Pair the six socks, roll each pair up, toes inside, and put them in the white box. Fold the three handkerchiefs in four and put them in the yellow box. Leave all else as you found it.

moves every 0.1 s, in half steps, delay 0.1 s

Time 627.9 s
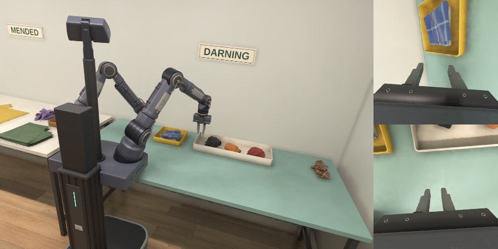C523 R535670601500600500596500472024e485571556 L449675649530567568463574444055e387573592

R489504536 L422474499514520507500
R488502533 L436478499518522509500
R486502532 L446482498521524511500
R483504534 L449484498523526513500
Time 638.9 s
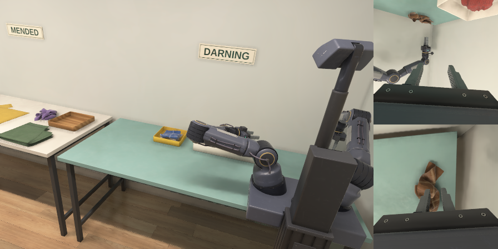C523 R760682598500600500596500470024e730600529 L619655576594517530469500595055e520619499

hold
hold
hold
R508522498500502500500
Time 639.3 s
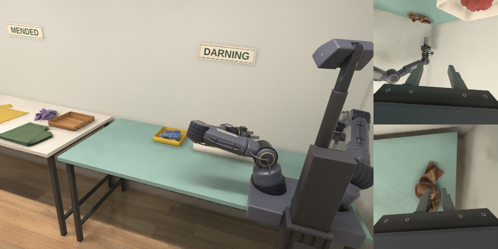C523 R760683598500600500596500470024e730600530 L619655577594517530469500595055e520619499

R514544500
R519556500500504500500
R517556499
R514554500502504501500
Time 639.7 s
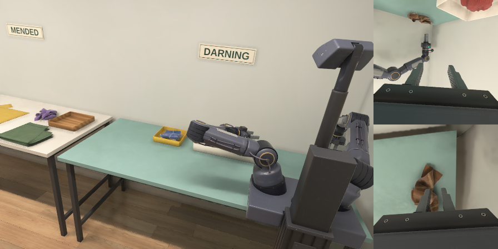C523 R763692599500600500595500468024e732605531 L619655577594517530469500595055e520619499

R513556499
R509556501
R507552500
R504532501
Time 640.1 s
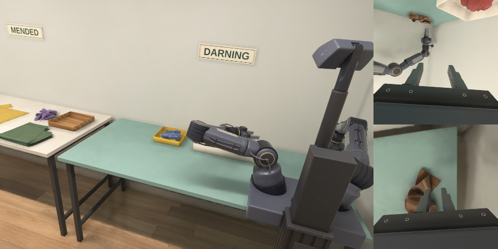C523 R765704599500600500594500467024e734613534 L619655577594517530469500595055e520619499

hold
R501498498
hold
R501500498
R504504498501498498500
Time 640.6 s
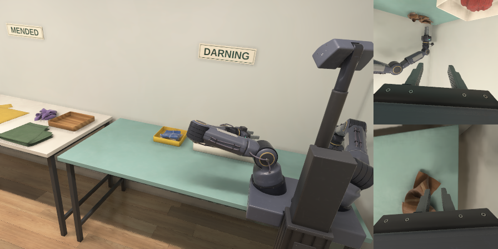C523 R765707599500600500594500467024e735616534 L619655577594517530469500595055e520619499

R508510495501496498500
R510512495500494500500
R509514497500494500500
R506516499
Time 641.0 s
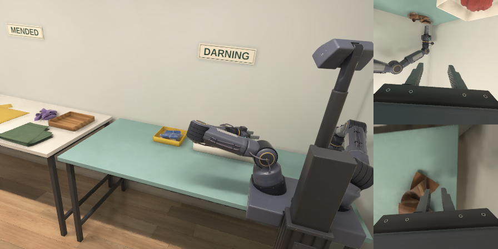C523 R767709599500600500595500470024e736617534 L619655577594517530469500595055e520619499

R501516498500498500500
R501516498500498500500
R499516497
R498514499
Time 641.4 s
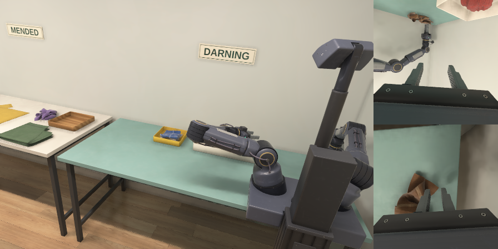C523 R767712599500600500596500472024e736620535 L619655577594517530469500595055e520619499

R494510498
R490506501
R487506501
R492510502
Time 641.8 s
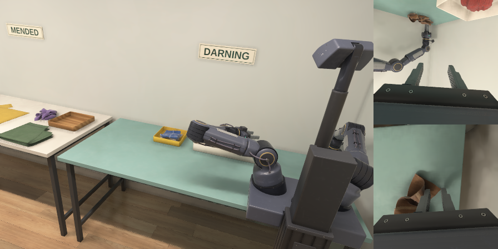C523 R766715599500600500596500472024e736621536 L619655577594517530469500595055e520619499

R496512499
R499508497
hold
hold
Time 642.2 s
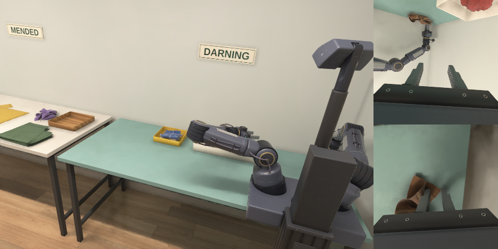C523 R765717600500600500596500472024e735622536 L619655577594517530469500595055e520619499

R501498498
hold
R501502498
R501504498
R499504497
R499504497
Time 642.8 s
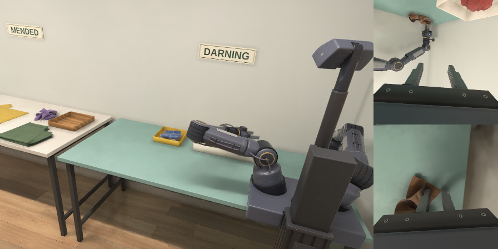C523 R765718600500600500596500472024e735623536 L619655577594517530469500595055e520619499

R499504497
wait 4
R499506497500500500497
R498504499
R497504498
R496504499500500500496
